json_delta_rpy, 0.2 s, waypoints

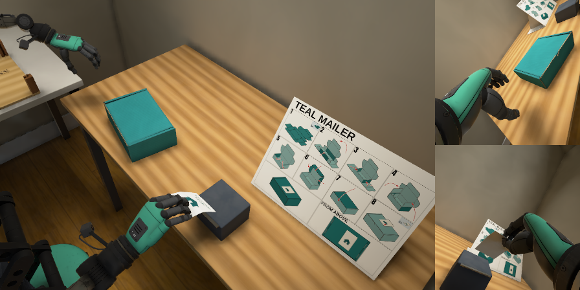R 484 -346 196, 90 9 -43, 43 4 90, 0, tips 15 42 123, 21 53 125, 4 53 125, -12 46 120, -28 51 110. L 517 363 168, 21 -15 -96, -79 56 -26, 73, tips 15 -3 124, 21 -91 125, 4 -91 125, -12 -91 121, -27 -92 108. Base. Camera 303 -741 848, 40 56 -73, 81 -58 0

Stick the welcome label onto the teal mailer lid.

{"right": {"position": {"x": 2.8, "y": 18.9, "z": -0.1}, "rotation": {"roll": 0.1, "pitch": -0.7, "yaw": -0.5}, "grip": 0.01, "thumb": {"thumb_x": 1.1, "thumb_y": 11.3, "thumb_z": -4.2}, "index": {"index_x": -1.0, "index_y": -8.7, "index_z": -3.7}, "middle": {"middle_x": 0.5, "middle_y": -3.8, "middle_z": -1.8}, "ring": {"ring_x": 0.0, "ring_y": 0.1, "ring_z": 0.1}, "little": {"little_x": 0.1, "little_y": 0.0, "little_z": 0.0}}, "left": {"position": {"x": 0.0, "y": 0.1, "z": 0.1}, "thumb": {"thumb_x": 0.1, "thumb_y": -0.1, "thumb_z": 0.0}, "index": {"index_x": 0.0, "index_y": 0.2, "index_z": 0.0}, "middle": {"middle_x": 0.0, "middle_y": -0.3, "middle_z": 0.5}, "ring": {"ring_x": 0.0, "ring_y": 0.6, "ring_z": 0.1}, "little": {"little_x": 0.0, "little_y": -0.4, "little_z": 0.5}}, "base": {"forward": 0.1, "left": 0.0, "turn_left": 0.0}}
